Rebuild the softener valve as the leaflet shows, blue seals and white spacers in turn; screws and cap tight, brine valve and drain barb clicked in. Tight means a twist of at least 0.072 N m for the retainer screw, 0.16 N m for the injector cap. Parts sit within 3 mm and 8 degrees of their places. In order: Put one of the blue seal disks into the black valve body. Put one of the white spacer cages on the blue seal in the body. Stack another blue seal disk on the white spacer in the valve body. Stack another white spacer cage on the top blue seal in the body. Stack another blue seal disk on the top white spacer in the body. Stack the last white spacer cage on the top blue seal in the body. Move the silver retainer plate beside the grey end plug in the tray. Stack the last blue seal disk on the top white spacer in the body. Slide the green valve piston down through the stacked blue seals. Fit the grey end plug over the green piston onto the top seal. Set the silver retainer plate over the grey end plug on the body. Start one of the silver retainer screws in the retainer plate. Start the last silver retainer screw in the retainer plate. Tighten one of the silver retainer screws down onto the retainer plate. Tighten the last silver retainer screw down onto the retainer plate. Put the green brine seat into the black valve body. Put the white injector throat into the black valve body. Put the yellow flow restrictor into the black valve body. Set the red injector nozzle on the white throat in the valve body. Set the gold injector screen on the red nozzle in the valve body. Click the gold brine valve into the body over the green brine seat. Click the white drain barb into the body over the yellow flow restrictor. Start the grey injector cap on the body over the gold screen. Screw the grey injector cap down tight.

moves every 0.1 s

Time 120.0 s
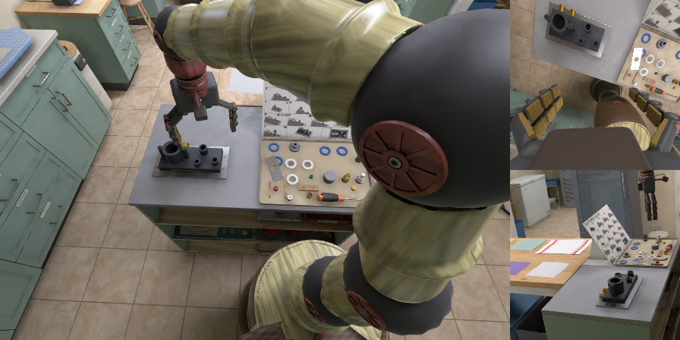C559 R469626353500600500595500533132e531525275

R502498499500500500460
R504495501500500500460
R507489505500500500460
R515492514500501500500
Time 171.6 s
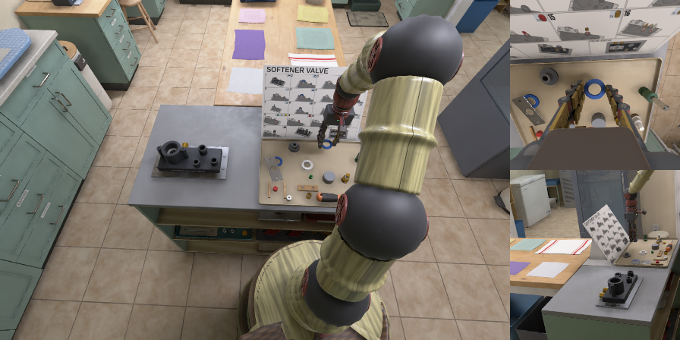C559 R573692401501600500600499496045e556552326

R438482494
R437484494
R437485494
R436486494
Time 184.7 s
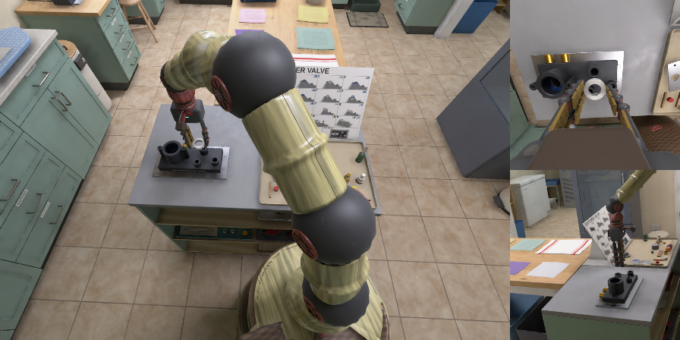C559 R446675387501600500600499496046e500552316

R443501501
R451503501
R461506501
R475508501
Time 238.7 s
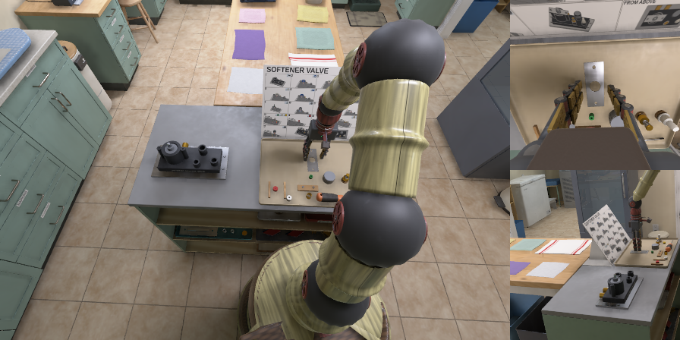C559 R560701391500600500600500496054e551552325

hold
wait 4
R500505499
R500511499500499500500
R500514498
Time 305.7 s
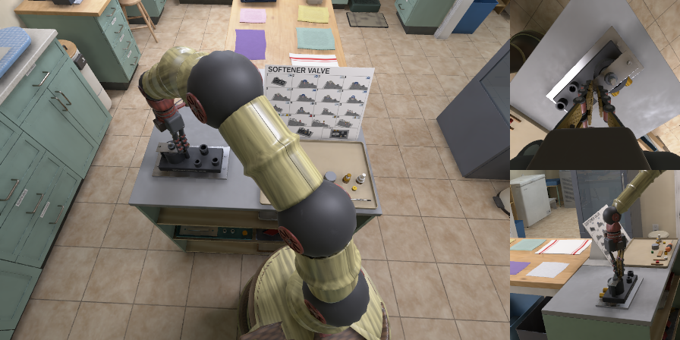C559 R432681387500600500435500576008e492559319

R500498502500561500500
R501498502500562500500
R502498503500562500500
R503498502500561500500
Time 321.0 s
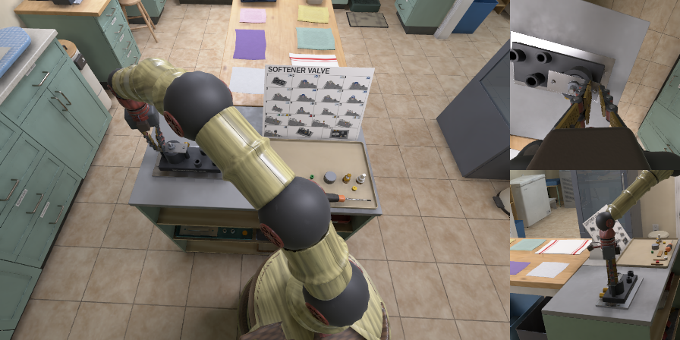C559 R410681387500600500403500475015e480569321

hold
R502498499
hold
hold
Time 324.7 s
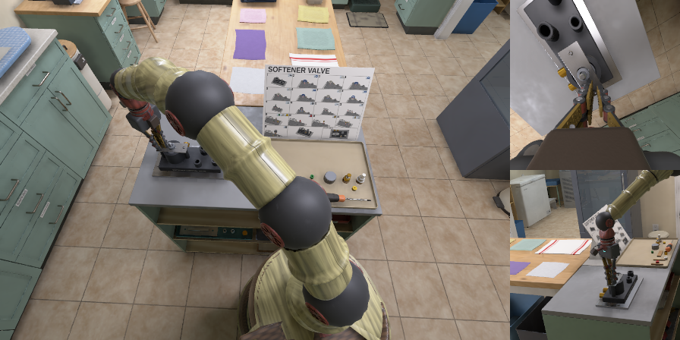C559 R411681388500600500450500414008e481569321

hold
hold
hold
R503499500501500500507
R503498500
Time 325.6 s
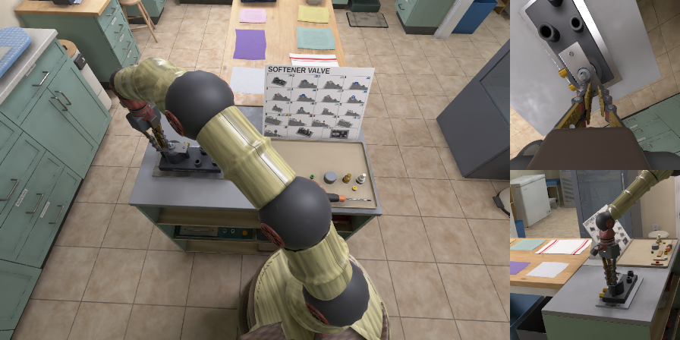C559 R412681388500600500449500414015e481569321

hold
hold
R500498500500487500500
R500497502499464501500
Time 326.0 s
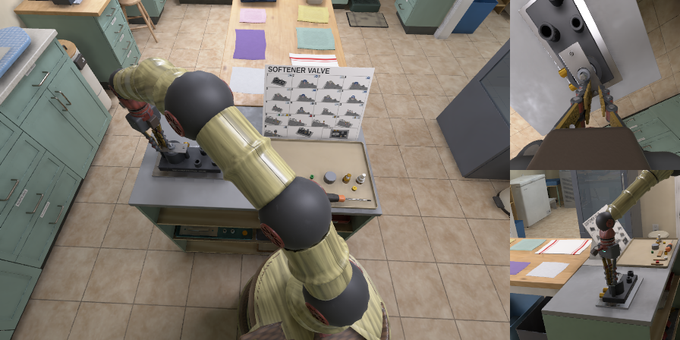C559 R412681388500600500454501411015e481569321

R500497502499447501500
R499497502500440500500
R499498500500439500500
R499498499500439500500
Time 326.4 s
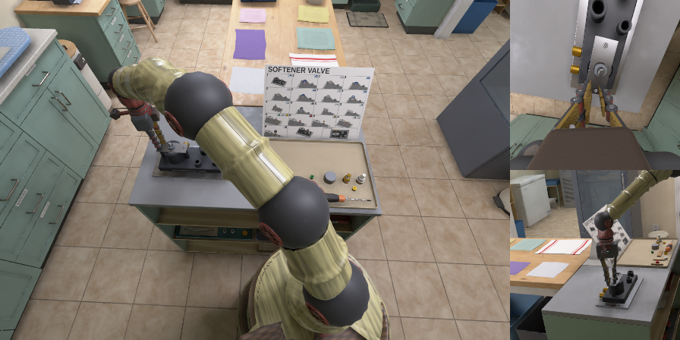C559 R410681389500600500530500405015e480570321

R501498500500440501500
R501498500500439501500
R501498500500439500500
R500498499500439500500
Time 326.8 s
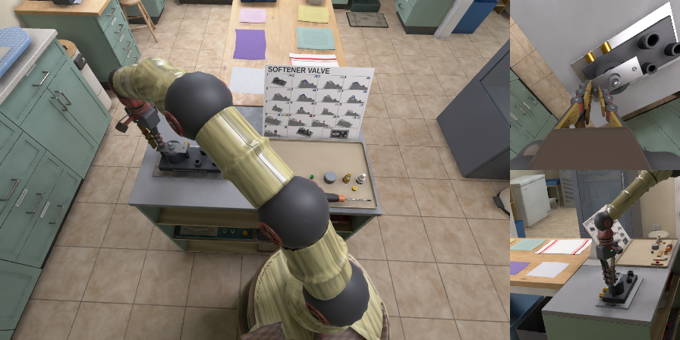C559 R410681389500600500586500450015e480570322

R500498499500439500500
R501498499500439500500
R501498499500439500500
R501498499499440500500
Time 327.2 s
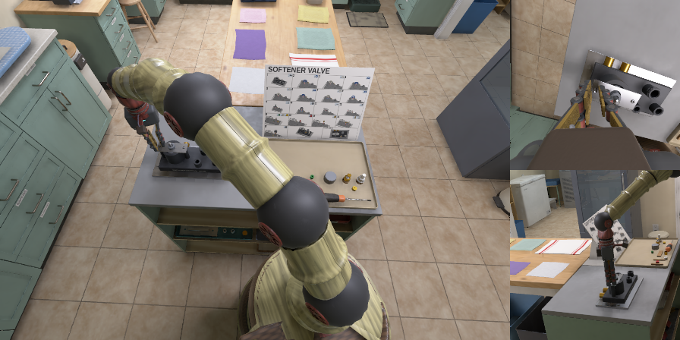C559 R410681389500600500591500541015e480570322

R501498498499440500500
R501498498500439500500
R501497498500439501500
R501497498500439501500
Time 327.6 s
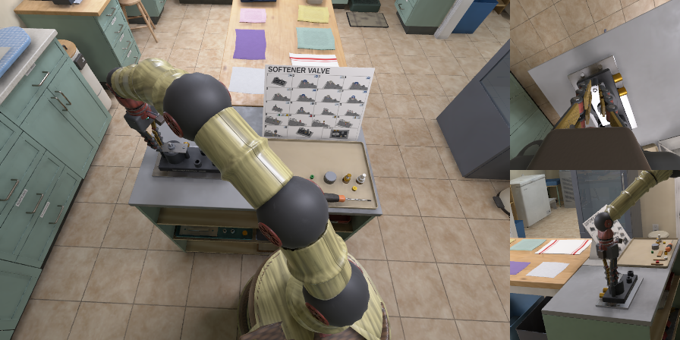C559 R410681389500600500539500592015e480570321

R502498499500439500500
R502499498500439500500
R502499498500439500500
R502498498500439500500
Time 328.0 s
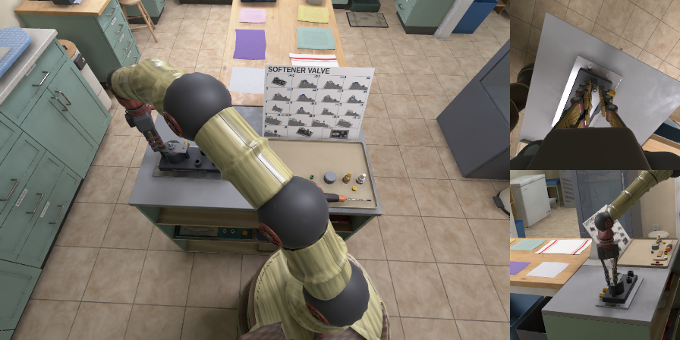C559 R410681388500600500448500585015e480570321

R502498498500439500500
R502498497500440501500
R503499497500440501500
R504499497500439500500
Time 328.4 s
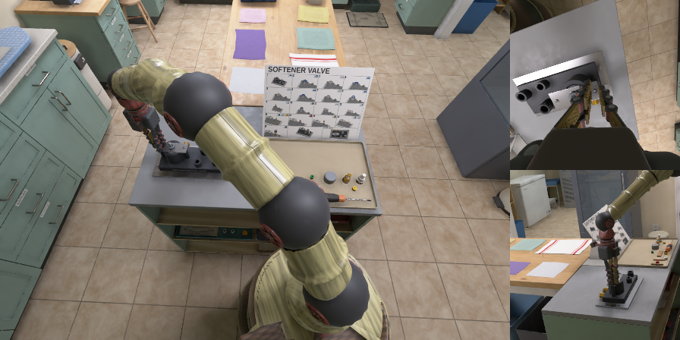C559 R410681388500600500404500528015e480570321

R504499497500451500500
R502498498500474500500
hold
hold
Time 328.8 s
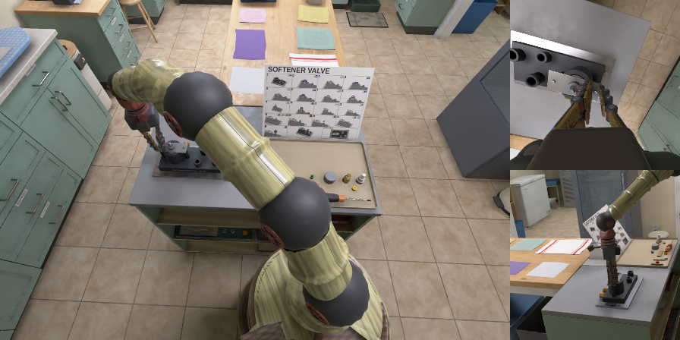C559 R411681387500600500403500474015e480569321

hold
R502498499500500500493
hold
hold
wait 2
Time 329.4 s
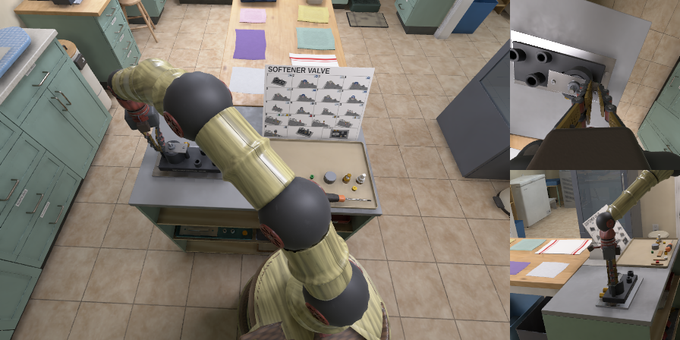C559 R411681387500600500403500474010e480569321

hold
hold
hold
R501498499500524500497
R499498499500547500500
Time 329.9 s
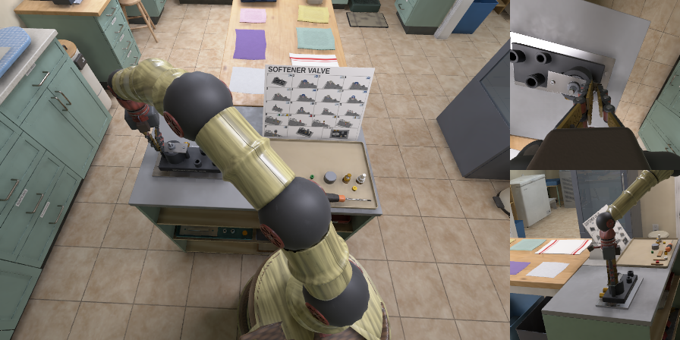C559 R411681387500600500401500484008e480569321

R498498499500560500500
R498498500500561500500
R499498501500561500500
R499498501500561500500
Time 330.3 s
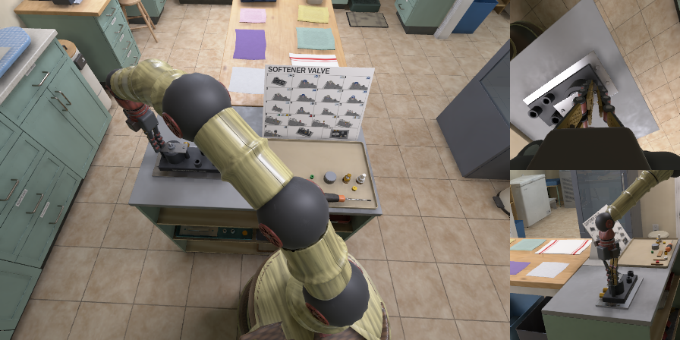C559 R409682387500600500422500562007e480570321

R499498502501561500500
R500498502501561500500
R500498503500561500500
R501498503500561500500
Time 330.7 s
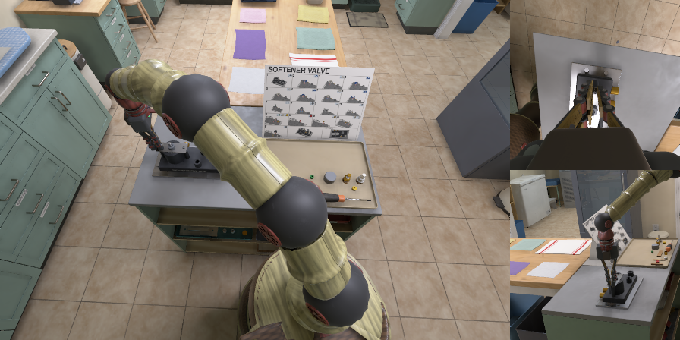C559 R409682389500600500495500600007e479571322

R502498503500561500500
R502498503501560500500
R503498502501560500500
R503497502501561500500
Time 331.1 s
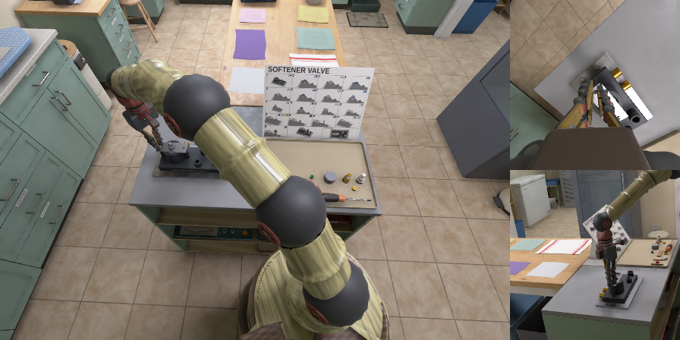C559 R409682390500600500571500570007e479572323

R504497502501561500500
R504497501501561500500
R505497501501560500500
R505497500501561500500
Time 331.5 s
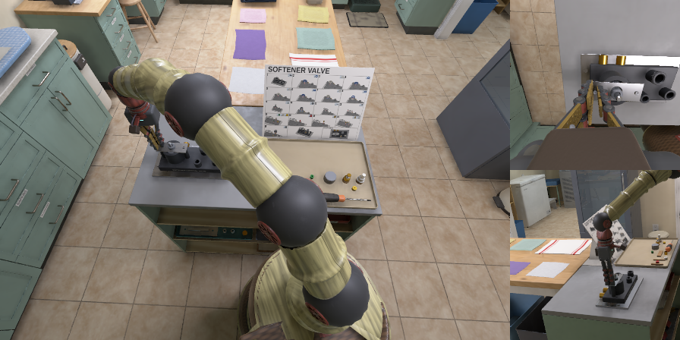C559 R410682390500600500600500493007e480571323

R505497499501561500500
R504497499501561500500
R504497498501560500500
R504497497500560500500
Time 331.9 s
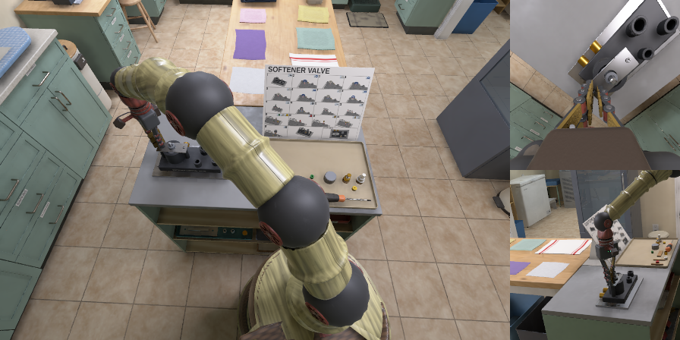C559 R411682390500600500561500421007e481570322

R503497497500561500500
R503497497500561499500
R502497497501561499500
R502497497501557499500
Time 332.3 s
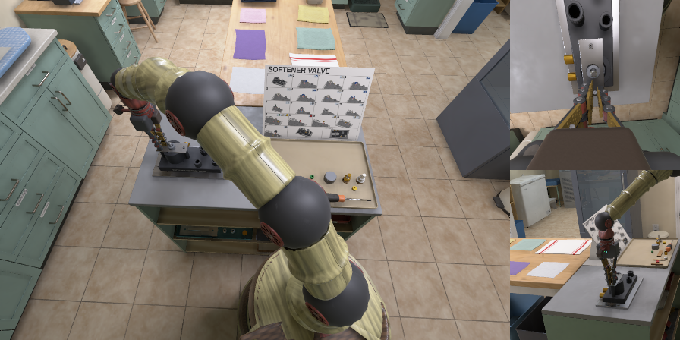C559 R412682389500600500481500402007e481570322

R502497498501537500500
R502497499500516500500
hold
hold
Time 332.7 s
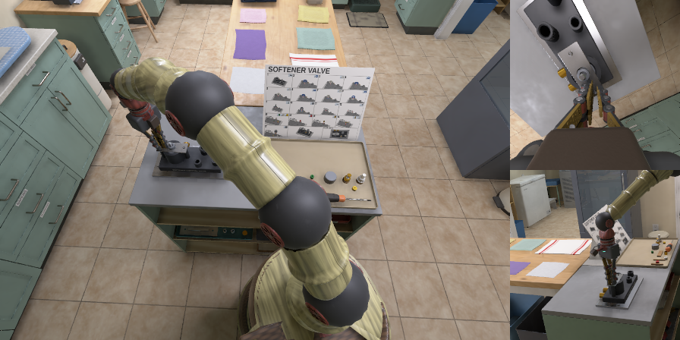C559 R412682388500600500449500414007e481569321

R502498499500500500500
hold
hold
hold
R501498499500500500500
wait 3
R502498499500500500507
R502498499500499500500
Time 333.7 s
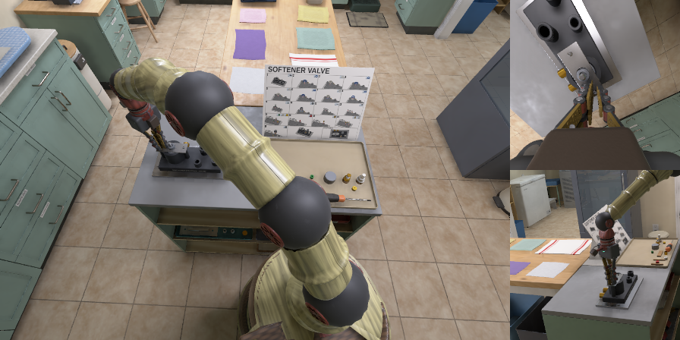C559 R411682388500600499449499414007e481569321

R502497499501498500500
hold
hold
hold
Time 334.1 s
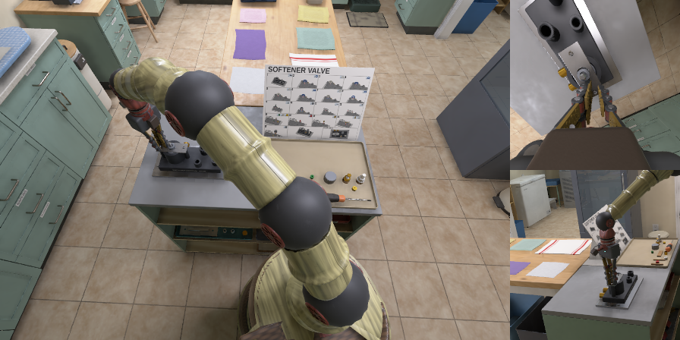C559 R412681388500600500450500413015e481569321

R502498500
R501498501500485500500
R500497502500463500500
R499497501500446500500
